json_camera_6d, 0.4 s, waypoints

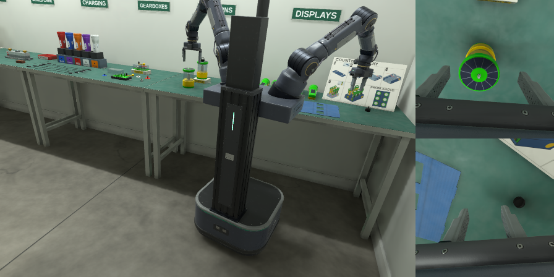R 892 -299 1572, -6 90 43, 99 1 13, 50. L -112 -546 1842, -5 90 43, 93 20 -31, 108. Base. Camera 1266, 5 -90 -43
{"right": {"position": [0.892, -0.299, 1.572], "rotation": [-0.111, -0.431, 0.896, 0.992, 0.005, 0.125], "gripper": 0.050}, "left": {"position": [-0.112, -0.546, 1.842], "rotation": [0.370, -0.382, 0.847, 0.927, 0.204, -0.314], "gripper": 0.108}, "base": [0.000, 0.000, 0.000]}

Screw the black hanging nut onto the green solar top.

{"right": {"position": [0.978, -0.217, 1.585], "rotation": [-0.266, -0.426, 0.865, 0.963, -0.069, 0.261], "gripper": 0.050}, "left": {"position": [-0.111, -0.546, 1.842], "rotation": [0.371, -0.383, 0.846, 0.927, 0.204, -0.314], "gripper": 0.108}, "base": [0.000, 0.000, 0.000]}
